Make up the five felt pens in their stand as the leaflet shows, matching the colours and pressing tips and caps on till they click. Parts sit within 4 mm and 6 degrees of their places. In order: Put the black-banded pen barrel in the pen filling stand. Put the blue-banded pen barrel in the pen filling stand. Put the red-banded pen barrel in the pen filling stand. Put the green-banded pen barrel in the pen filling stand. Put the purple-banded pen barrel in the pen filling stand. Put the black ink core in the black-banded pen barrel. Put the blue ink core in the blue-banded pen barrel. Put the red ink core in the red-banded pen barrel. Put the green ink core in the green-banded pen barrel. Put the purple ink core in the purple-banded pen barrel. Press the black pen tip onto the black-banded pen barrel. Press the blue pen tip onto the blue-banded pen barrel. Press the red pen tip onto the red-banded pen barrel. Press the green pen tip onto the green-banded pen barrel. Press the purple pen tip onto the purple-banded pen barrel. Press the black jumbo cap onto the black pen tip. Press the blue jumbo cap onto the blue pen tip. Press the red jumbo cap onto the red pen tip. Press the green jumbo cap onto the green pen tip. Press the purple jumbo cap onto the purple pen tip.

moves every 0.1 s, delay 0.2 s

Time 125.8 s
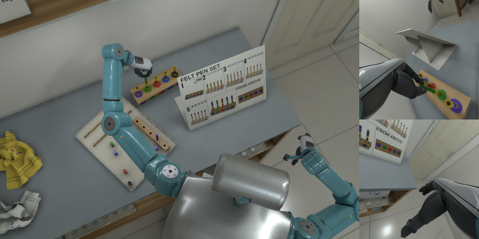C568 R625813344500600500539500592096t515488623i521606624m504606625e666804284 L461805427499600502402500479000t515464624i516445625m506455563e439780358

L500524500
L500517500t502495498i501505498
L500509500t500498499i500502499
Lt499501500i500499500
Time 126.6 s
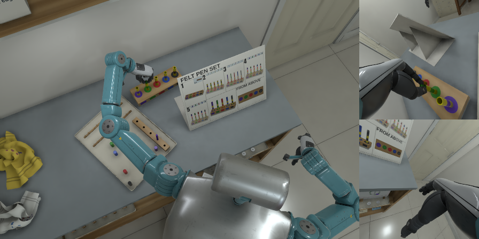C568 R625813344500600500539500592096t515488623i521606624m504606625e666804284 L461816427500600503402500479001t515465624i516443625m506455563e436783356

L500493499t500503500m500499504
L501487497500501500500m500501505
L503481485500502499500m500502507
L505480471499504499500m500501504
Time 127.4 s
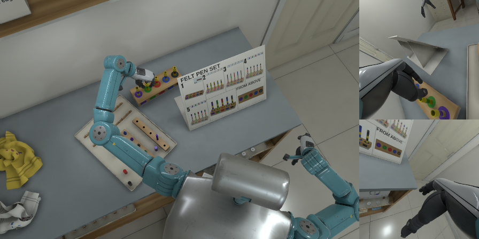C568 R625813344500600500539500592096t515488623i521606624m504606625e666804284 L464807413500600503401501485008t515469624i515437625m506455571e429778347

L513504443498506498500m500500502e487461453
L512506444499506498500
L511510444499506498500
L511514446499506498500
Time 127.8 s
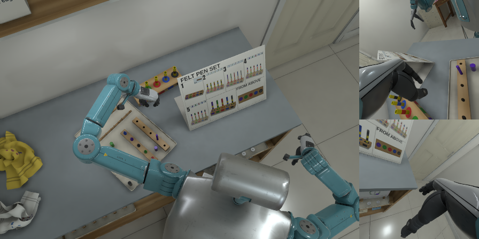C568 R625813344499600500539500592096t515488623i521606624m504606625e666804284 L469807389501600502400501495008t515469624i515437625m507456573e420760327

L510518453499506498500
L508520462499505498500
L505518477
L502513490499502499500
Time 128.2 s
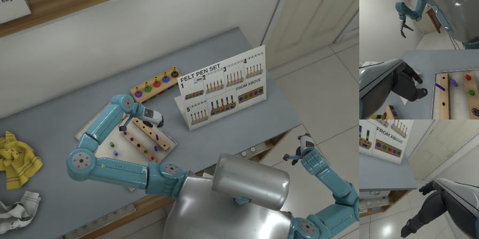C568 R625813344499600500539500592096t515488623i521606624m504606625e666804284 L474814368504600501400504503008t515469624i515437625m507456574e419751311

L500508497
L500504499
hold
hold
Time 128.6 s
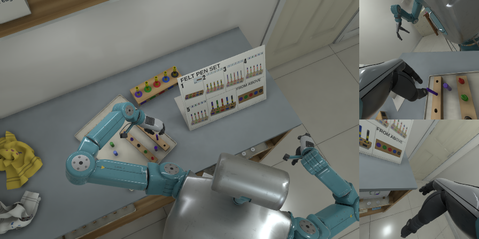C568 R625813344500600500539500592096t515488623i521606624m504606625e666804284 L475818363505600500400505505008t515469624i515437625m507456574e419751308

hold
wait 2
L500507501
L500515501
L500516500
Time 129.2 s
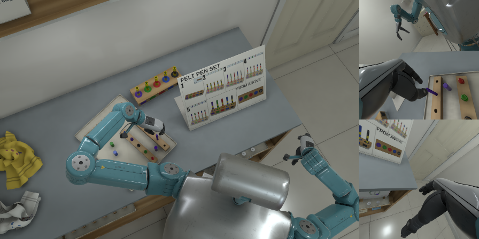C568 R625813344500600500539500592096t515488623i521606624m504606625e666804284 L475820363505600500400505505008t515469624i515437625m507456574e419751308

L500513500
L500509500
L500505501
hold
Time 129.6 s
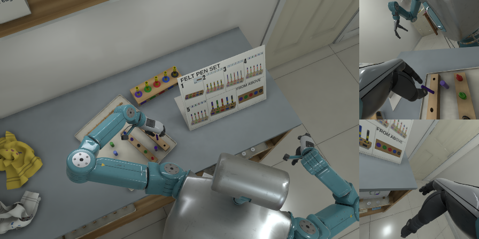C568 R625813344500600500539500592096t515488623i521606624m504606625e666804284 L475825363505600499400505505008t515469624i515437625m507456574e418752310

hold
Lt500498500i500503500
Lt500496500i500505500
hold
Lt500496500i501506500
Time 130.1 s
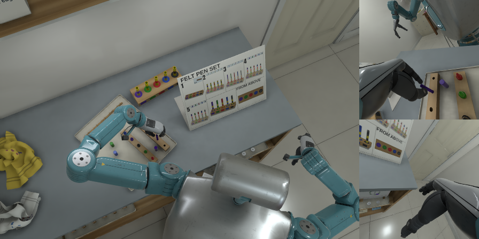C568 R625813344500600500539500592096t515488623i521606624m504606625e666804284 L475826364505600500400505505007t515469624i515438626m507456574e418753310

Lt500496500i501506500
Li501506500
Lt500499500i500502499
Lt501496498i501506497m500501499
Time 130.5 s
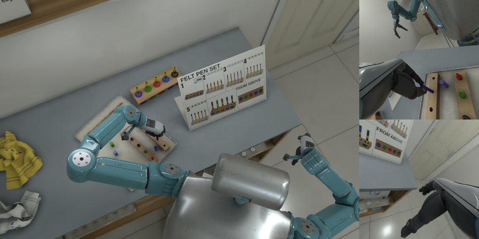C568 R625813344500600500539500592096t515488623i521606624m504606625e666804284 L475826364505600500400505505000t515465624i516444626m507456574e418753310

L500500500t501492497i501508496m500500497
L500495500i501507497
L500487500t501492498m500500497
L499476502501499500500m500500497
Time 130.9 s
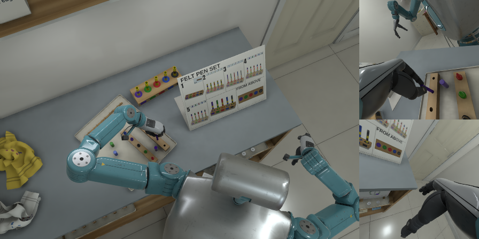C568 R625813344500600500539500592096t515488623i521606624m504606625e666804284 L475826364505600500400505505000t515465624i516446625m507456572e418753310

L497468507501498500500i501507498m500500497
L491466519500497500500m500500497
L486469532499495500500
L483474540499494500500m500500497
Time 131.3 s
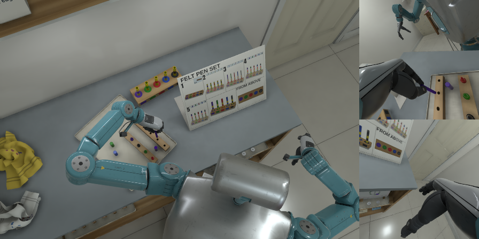C568 R625813343500600500539500592096t515488623i521606624m504606625e666804284 L474814366505600501400505503000t515464624i516445625m507456569e419751308

L482478543500494500500
L481481545500494500500
L480483546500494500500m500500497
L480485547501494501500
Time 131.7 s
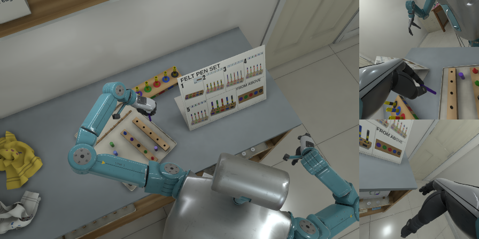C568 R625813344500600500539500592096t515488623i521606624m504606625e666804284 L466803383505600500400505495000t515464624i516445625m507456566e419754316

L480486547501495501500
L480488547501495501500
L479493547501494501500
L482498541500494501500
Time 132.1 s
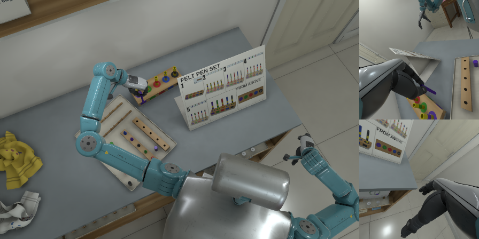C568 R625813343500600500539500592096t515488623i521606624m504606625e666804284 L457797402505600501401505488000t515464624i516445625m507456563e421765332

L487501533500495501500
L493503521
L496505510
L498504504
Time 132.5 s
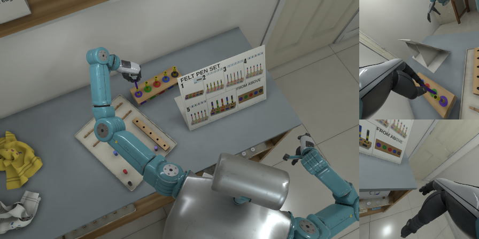C568 R625813344500600500539500592096t515488623i521606624m504606625e666804285 L451796418506600501402506480000t515464624i516445625m507456563e433778353

L499502501500499501500
hold
L500500500
hold
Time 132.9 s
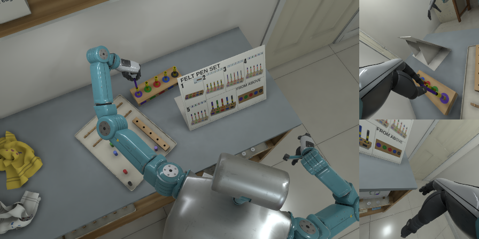C568 R625813344500600500539500592096t515488623i521606624m504606625e666804284 L450798419505600501402505479000t515464624i516445625m507456563e435778355

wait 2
L500501500
L500502501
L500503501499500500500
L500505500
L500506500
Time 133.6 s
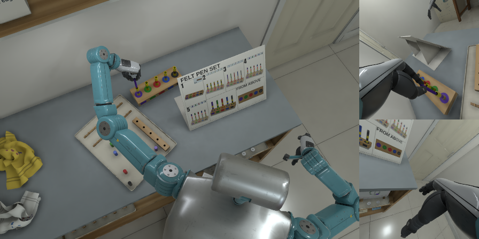C568 R625813344500600500539500592096t515488623i521606624m504606625e666804284 L450798420504600501402504479000t515464624i516445625m507456563e435778355

L500506500
L500505500
L500503500
hold
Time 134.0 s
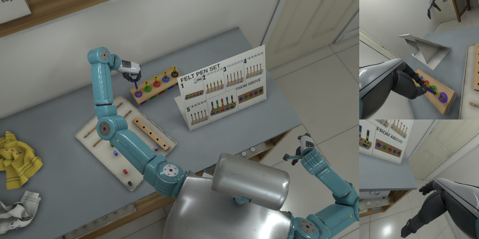C568 R625813344500600500539500592096t515488623i521606624m504606625e666804284 L450800420504600500402504479000t515464624i516445625m507456563e435779355

hold
L500509500
L500519500
L500527500
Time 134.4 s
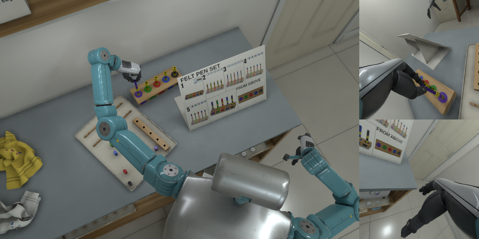C568 R625813344500600500539500592096t515488623i521606624m504606625e666804284 L450802420504600500402504479000t515464624i516445625m507456563e434780354

L500529500
L500524500
L500516500t501494498i501505498m500499500
L500509500t500498500i500502500m500499500
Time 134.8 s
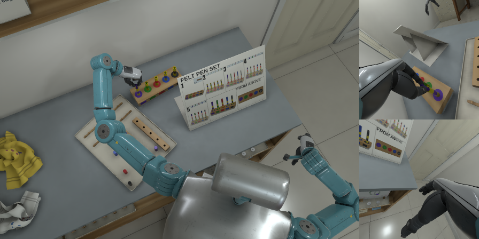C568 R625813344500600500539500592096t515488623i521606624m504606625e666804284 L450813420504600500402504479000t515464624i516445625m507456563e433782351

Lt500501500i500499500m500501500
L500501500t500502500i500499500m500501500
Lt500502500i500498500
Lt500502500i499497500
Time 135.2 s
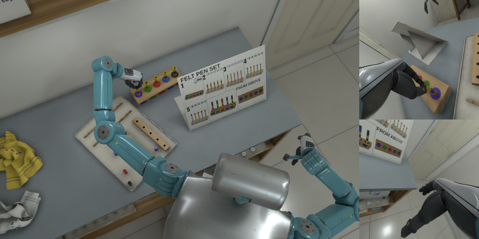C568 R625813344500600500539500592096t515488623i521606624m504606625e666804284 L450816420504600500402504479000t515465624i516444626m507456563e432784351

L500499500t500504500i499496500
L500493499t500503500i499495500m500500502
L500488496m500501507
L499489482501501500500
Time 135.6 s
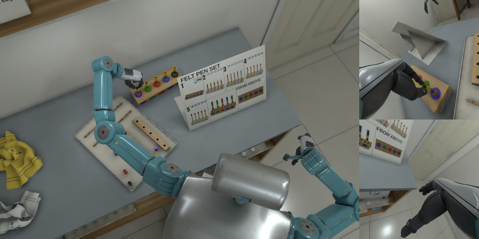C568 R625813344500600500539500592096t515488623i521606624m504606625e666804284 L450815420504600500402504479006t515469624i516440626m507456564e432783350

L500493468501503500500m500500504
L503497458500504500500m499500502e473437453
L505502455m499500502e484429455
L502507451500501499500i500499499m500501503
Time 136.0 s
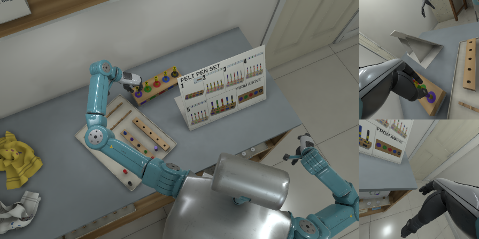C568 R625813344500600500538500592096t515488623i521606624m504606625e666804285 L450811411503600501402504482007t515469624i515437626m507457570e426776342

L501510447500502498500m500500502e494463456
L501511445500503498500i500499500m500500502e494479455
L501513445500503499500m500499502e494490455
L502515445499503499500e497492457
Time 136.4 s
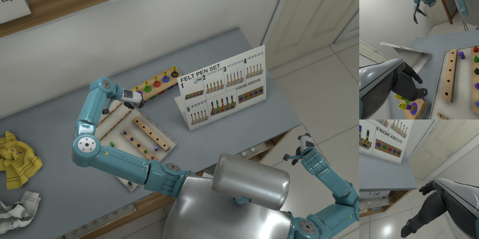C568 R625813344499600500539500592096t515488623i521606624m504606625e666804285 L452815387504600502401504486007t515470624i515437625m506457572e420750318

L502517446499503499500e499496458
L502518451500503500500e500500462
L502519459500503500500
L502516471
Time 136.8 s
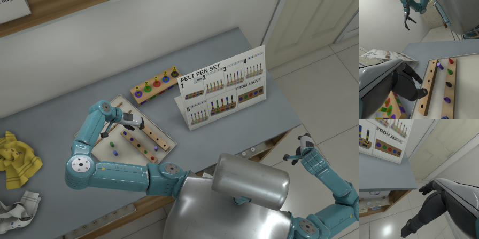C568 R625813344499600500539500592096t515488623i521606624m504606625e666804285 L452821367505600501401505489008t515470624i515436626m507457574e419748304

L501512485499502500500
L500507494
L500505498
hold
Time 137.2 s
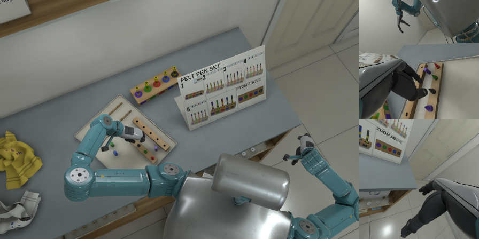C568 R625813344500600500539500592096t515488623i521606624m504606625e666804285 L453827356505600501400505492008t515470624i515436626m507457574e420748295

hold
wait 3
L500504500500502500500
L500510501500505500500
L499515501500508500500
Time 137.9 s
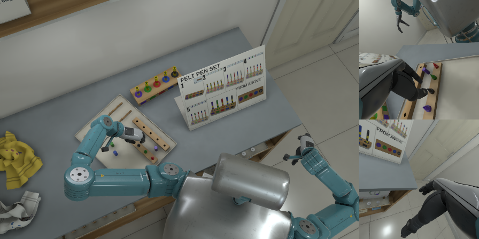C568 R625813344500600500539500592096t515488623i521606624m504606625e666804285 L453828356505600501400505492008t515470624i515436626m507457574e420749295

L499517500500509500500
L500515500500507500500
L500512500
L500508500
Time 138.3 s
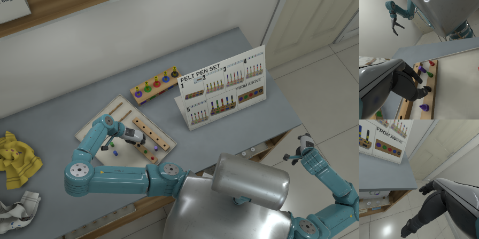C568 R625813344500600500539500592096t515488623i521606624m504606625e666804285 L453834356505600501400505503008t515470624i515436626m507457574e418752300

L500505500
hold
hold
Lt500498500i500503500
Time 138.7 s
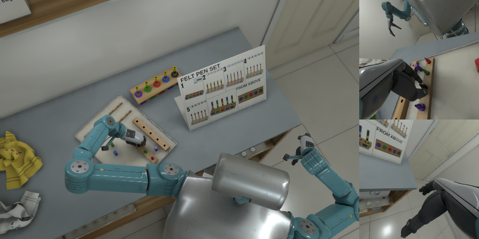C568 R625813344500600500539500592096t515488623i521606624m504606625e666804285 L453838356505600500400505505008t515470624i515436626m507457574e418753302

Lt500495500i500506500
hold
Lt501496500i501506500
Lt500496500i501506500
Lt500499500i500503499
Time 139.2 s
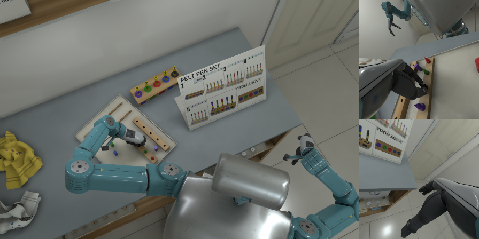C568 R625813344500600500539500592096t515488623i521606624m504606625e666804285 L453838356505600500400505505002t515466624i516441626m507457574e418753302

Lt501495498i501506497m500500499
L500501500t501494498i501506497m500500497
L500500500t501491498i501508498
L500494500m500500497
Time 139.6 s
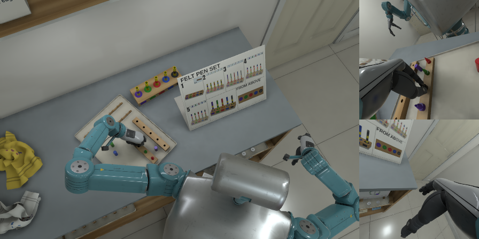C568 R625813344500600500539500592096t515488623i521606624m504606625e666804285 L453837356505600500400505505001t515466625i516443626m507457574e418753302

L501487501m500500497
L504480509500498500500t501491497i502509497m500500497
L509475519500497500500t501490496i502510496m500500497
L514475531500496500500t501488496i502512496m500500497
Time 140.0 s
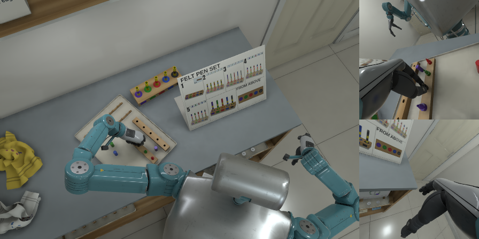C568 R625813344500600500539500592096t515488623i521606624m504606625e666804285 L453835356505600500400505505000t515464625i516443626m507456570e418753301

L517477539500495500500
L519479544500494500500m500500497
L520481545500494500500
L521483545500494500500
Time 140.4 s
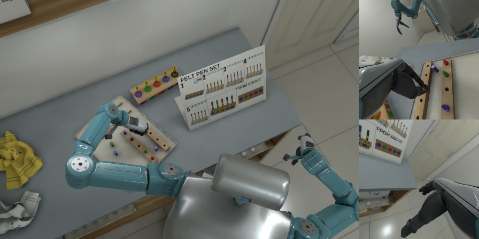C568 R625813344500600500539500592096t515488623i521606624m504606625e666804285 L459823371504600500400504499000t515464624i516444626m507456566e418754311

L521484546501494500500m500499498
L521485547501494499500
L521487547501495499500
L521488547501495500500
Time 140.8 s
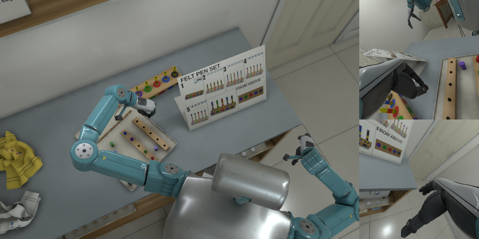C568 R625813344500600500539500592096t515488623i521606624m504606625e666804285 L467817388504600501401504491000t515464624i516444626m507456564e419760323

L521488547501494500500
L521488547500494500500
L521490547500494501500
L522491548501494501500
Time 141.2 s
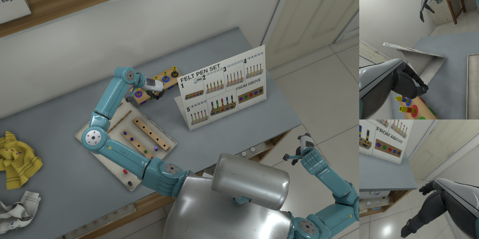C568 R625813344500600500539500592096t515488623i521606624m504606625e666804285 L476811408505600501402505483000t515464624i516444626m507455563e425774341

L522492548501494501500
L521495549501495500500
L521498548501495501500
L519502541502495501500
